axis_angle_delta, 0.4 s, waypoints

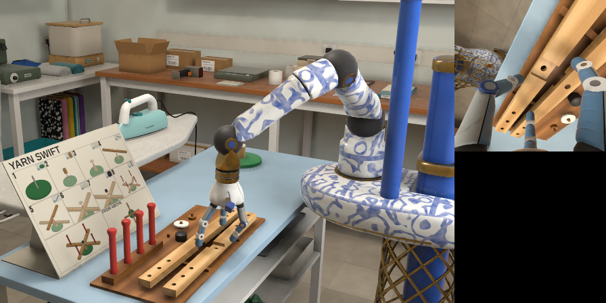R 278 479 834, 2 0 -100, 100 4 2, 102, tips 0 -21 148, 68 39 147, -67 39 147. Base. Camera -321 1633 1465, 44 -85 -30, -89 -46 2

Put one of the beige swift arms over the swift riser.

position: 0.0 0.0 -2.5; rotation: -0.03 0.05 1.00 0.4; gripper: 10.1; thumb: 0.0 0.2 -0.1; index: 0.0 0.0 0.0; middle: -0.1 0.0 0.0
